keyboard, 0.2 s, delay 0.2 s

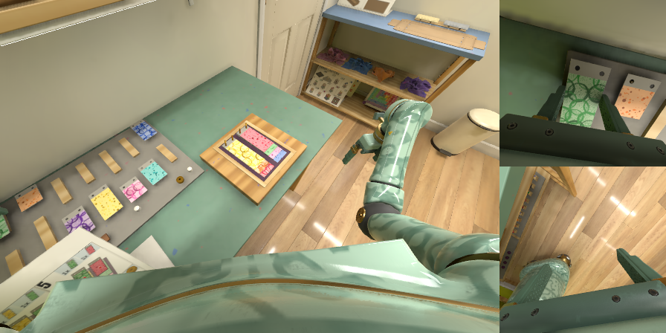R 415 517 342, 0 100 0, 99 0 11, 110. L -765 495 117, 0 100 0, 65 1 76, 57. Base. Camera 532, 0 86 52, 100 0 0

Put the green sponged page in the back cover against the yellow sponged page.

L> d31 r9 w23 x10
